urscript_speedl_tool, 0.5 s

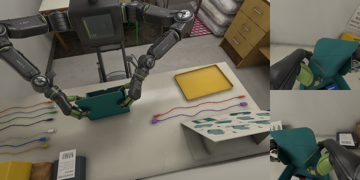R -260 582 268, 76 62 18, 22 0 -97, 46, tips 16 14 124, 24 74 125, 7 75 125, -10 40 66, -22 40 59. L -104 581 304, -77 61 -18, -23 0 97, 46, tips 16 -13 124, 23 -75 125, 6 -75 125, -10 -40 66, -21 -39 60. Base. Camera 755, -4 85 52, 100 5 0

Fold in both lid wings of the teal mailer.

speedl(in_tool([-0.061, -0.006, -0.078, 0.00, 0.00, 0.00]), a=5) # right
rq_move(130) # right
set_thumb([-0.001, 0.004, 0.000]) # right
set_index([0.000, 0.007, 0.000]) # right
set_middle([0.000, 0.003, 0.000]) # right
set_ring([0.000, 0.000, 0.000]) # right
set_little([0.002, -0.002, 0.001]) # right
speedl(in_tool([-0.061, 0.005, -0.079, 0.00, 0.00, 0.00]), a=5) # left
rq_move(130) # left
set_thumb([-0.002, -0.004, 0.001]) # left
set_index([0.000, -0.004, 0.000]) # left
set_middle([0.000, -0.003, 0.000]) # left
set_ring([0.000, 0.000, 0.000]) # left
set_little([0.000, 0.000, 0.000]) # left
set_base([0.000, 0.000, 0.000])
